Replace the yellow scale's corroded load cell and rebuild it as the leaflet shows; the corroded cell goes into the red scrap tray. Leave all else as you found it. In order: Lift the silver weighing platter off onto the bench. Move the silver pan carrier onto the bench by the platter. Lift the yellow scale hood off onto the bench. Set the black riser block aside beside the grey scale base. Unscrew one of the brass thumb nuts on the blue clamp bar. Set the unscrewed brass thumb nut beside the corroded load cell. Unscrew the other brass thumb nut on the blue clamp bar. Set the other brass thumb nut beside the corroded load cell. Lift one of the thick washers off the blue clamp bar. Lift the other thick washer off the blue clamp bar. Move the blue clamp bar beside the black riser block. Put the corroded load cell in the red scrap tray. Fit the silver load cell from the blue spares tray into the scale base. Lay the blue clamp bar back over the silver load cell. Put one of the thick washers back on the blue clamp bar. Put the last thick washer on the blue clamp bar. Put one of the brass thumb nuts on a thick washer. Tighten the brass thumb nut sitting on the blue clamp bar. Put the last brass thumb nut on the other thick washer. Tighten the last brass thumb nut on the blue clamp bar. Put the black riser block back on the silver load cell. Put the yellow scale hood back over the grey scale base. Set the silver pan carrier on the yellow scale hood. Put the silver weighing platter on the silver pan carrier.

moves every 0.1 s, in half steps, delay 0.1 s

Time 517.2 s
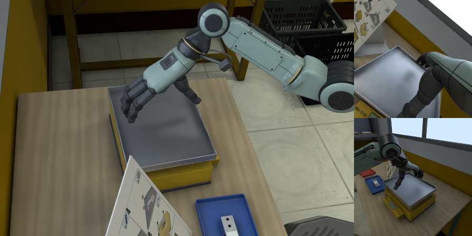C547 R508698437503600494408500460115t520465635i527646635m505647635r484648631e611666435

R495500470500496500500 B500500490
R495498472500496500500 B500500490
R496498476500496500500 B500500491
R497500478498496500500 B500500492
R497500478498496500500 B500500493
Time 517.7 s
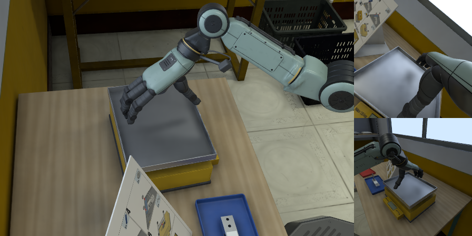C547 R508698436503600494408500460115t520465635i527646635m505647635r484648631e611666435

R497500480500496500500 B500500493
R498500482 B500500494
R496500484500498500500 B500500495
R496500484 B500500496
R499500486500498500500 B500500496
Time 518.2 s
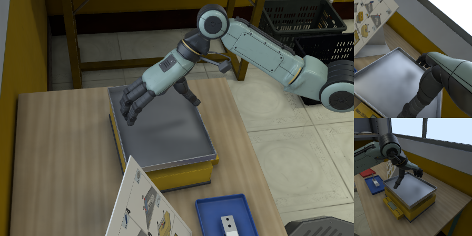C547 R508698435503600494409500459115t520465635i527646635m505647635r484648631e611666434

R500500490500498500500 B500500497
R499500494500498500500
R499500494 B500500499
R498500484500498500500
R498500474500496500500
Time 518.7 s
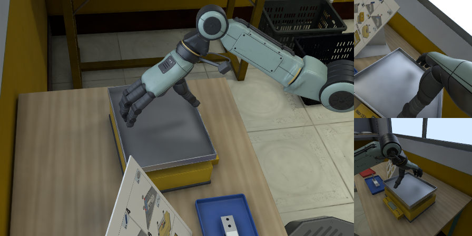C547 R507698434503600494409500459115t520465635i527646635m505647635r484648631e611666434

R498500476500496500500 B501500500
R501500487 B503500500
R505500497 B504500500
R505500497 B504500501
R507500494 B504500501
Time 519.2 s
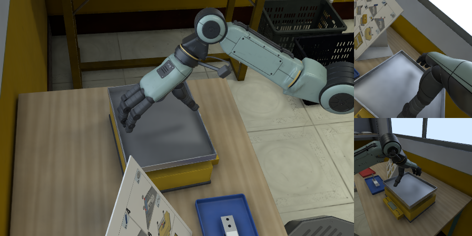C547 R507698431503600494410500457115t520465635i527646635m505647635r484648631e611666433

R508498490 B505500500
R510500489 B507500500
R510500489 B508500500
R510500489 B508500500
R512500489 B508500500
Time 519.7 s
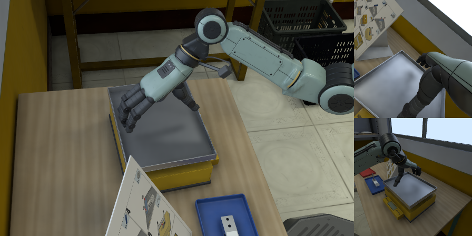C547 R507698430503600494410500457115t520465635i527646635m505647635r484648631e610668435

R513500487 B509500500
R513500485 B510500500
R513500485 B511500500
R515500484 B511500500
R516500482 B512500500
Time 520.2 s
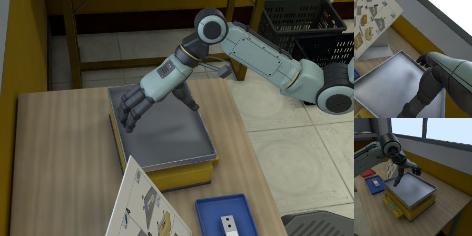C547 R507698430503600494410500457115t520465635i527646635m505647635r484648631e610670437

R518500479 B512500500
R518500481 B513500500
R518500481 B514500500
R518500481 B514500500
R520502479 B514500500
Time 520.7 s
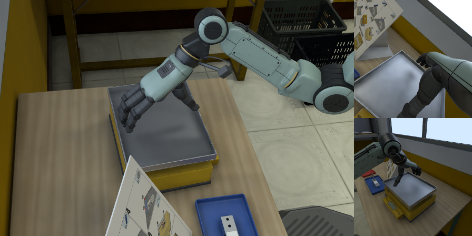C547 R507698430503600494410500457115t520465635i527646635m505647635r484648631e610673440

R521500476 B515500500
R521500476 B516500500
R522500478 B516500500
R521500476 B516500500
R521500476 B516500500
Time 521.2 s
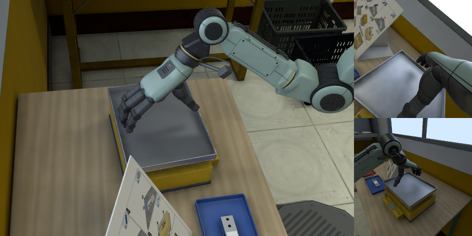C547 R507698430503600494410500457115t520465635i527646635m505647635r484648631e609676443

R521500476 B516500500
R523500474 B516500500
R523500474 B517500500
R523500476 B517500500
R523500476 B517500500
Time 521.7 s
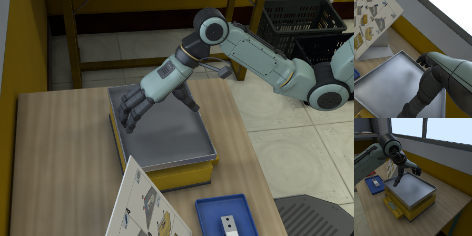C547 R507698430503600494410500457115t520465635i527646635m505647635r484648631e608678448

R523500476 B517500500
R523500476 B517500500
R523500474 B517500500
R523500474 B517500500
R523500476 B517500500
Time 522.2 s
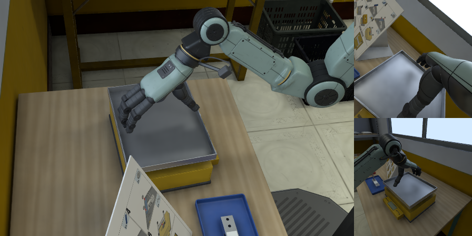C547 R507698430503600494410500457115t520465635i527646635m505647635r484648631e607680453

R523502476 B516500500
R521500476 B516500500
R521498476 B516500500
R521500476 B516500500
R521500476 B515500500
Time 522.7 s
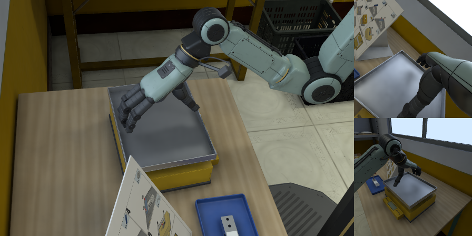C547 R507698430503600494410500457115t520465635i527646635m505647635r484648631e606682458

R520500479 B515500500
R520500479 B515500500
R520500479 B514500500
R518500479 B513500500
R518500479 B513500500
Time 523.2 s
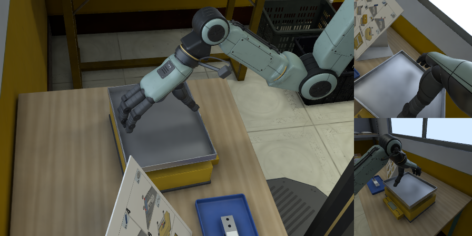C547 R507698430503600494410500457115t520465635i527646635m505647635r484648631e605683462

R518500481 B513500500
R517500484 B512500500
R515500484 B512500500
R515500484 B511500500
R515500484 B510500500
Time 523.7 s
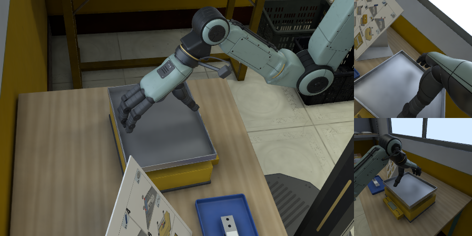C547 R507698430503600494410500457115t520465635i527646635m505647635r484648631e604683467

R513500487 B509500500
R511498487 B509500500
R511498487 B508500500
R510500489 B507500500
R508500492 B507500500
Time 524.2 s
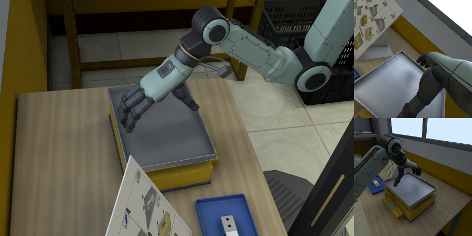C547 R507698430503600494410500457115t520465635i527646635m505647635r484648631e603684470

R508500492 B506500500
R506500492 B505500500
R506500492 B504500500
R505500495 B503500500
R503500497 B503500500
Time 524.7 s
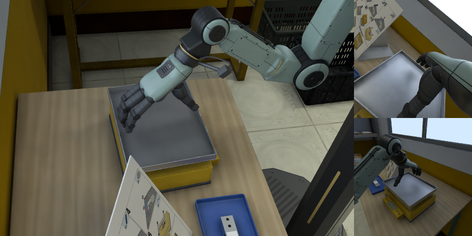C547 R507698430503600494410500457115t520465635i527646635m505647635r484648631e602684472

R503500497
hold
R500500502
R499498504 B500500502
B500500504
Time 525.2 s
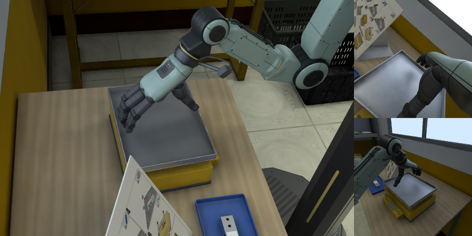C547 R507698431503600494410500457115t520465635i527646635m505647635r484648631e602684472

R499500504500502500500 B500500505
R498500507 B500500507
R498500509500502500500 B500500509
R498500511500502500500 B500500511
R497500513500504500500 B500500512
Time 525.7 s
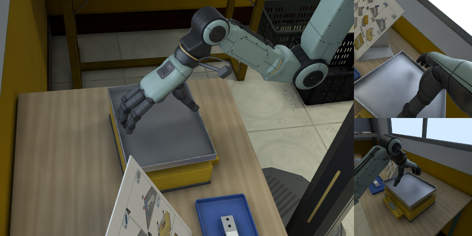C547 R507698429503600494410500456115t520465635i527646635m505647635r484648631e602684472

R496500517500504500500 B500500513
R495500520500504500500 B500500514
R493500522500506500500 B500500516
R494500524500506500500 B500500518
R494500526500506500500 B500500519
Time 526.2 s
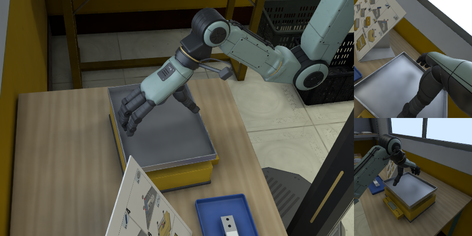C547 R508698428503600494411500455115t520465635i527646635m505647635r484648631e602684471

R493500529500506500500 B500500519
R491500531500508500500 B500500520
R490500535500508500500 B500500521
R492500535502508501500 B500500522
R492500535502508501500 B500500523
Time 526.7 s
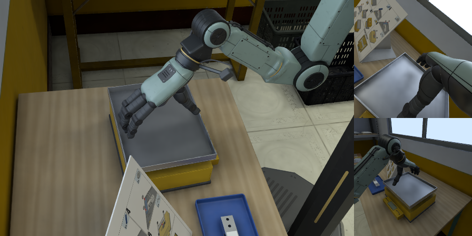C547 R508698427503600493411500454115t520465635i527646635m505647635r484648631e602684470

R490500535500508500500 B500500524
R489500538500508500500 B500500524
R489500540500510500500 B500500523
R490500542502510500500 B500500523
R490500542502510500500 B500500524
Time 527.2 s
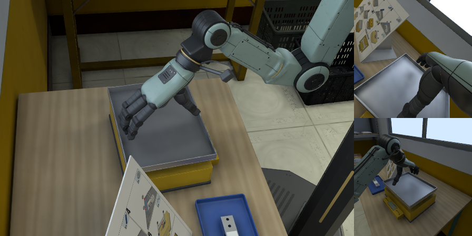C547 R508698426503600493412500453115t520465635i527646635m505647635r484648631e602684469

R489500540500510500500 B500500524
R491500537500508500500 B500500523
R489500540502508500500 B500500522
R489500540502510500500 B500500522
R491500537500510500500 B500500522
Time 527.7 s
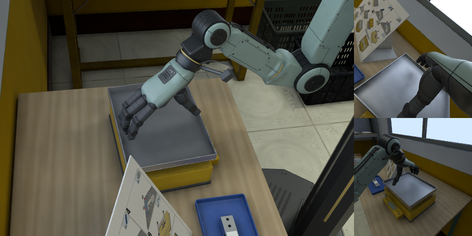C547 R508698426504600494412500453115t520465635i527646635m505647635r484648631e602685468

R491500537500508500500 B500500521
R490498535500508502500 B500500520
R490500535500508502500 B500500518
R492500535502508500500 B500500517
R491500531502508500500 B500500516
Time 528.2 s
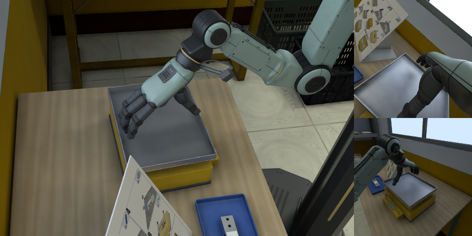C547 R508698427503600493411500454115t520465635i527646635m505647635r484648631e603685467

R491500529500508500500 B500500515
R494500526500506500500 B500500514
R494500526502506500500 B500500512
R494500524502506500500 B500500510
R495500520500504500500 B500500509
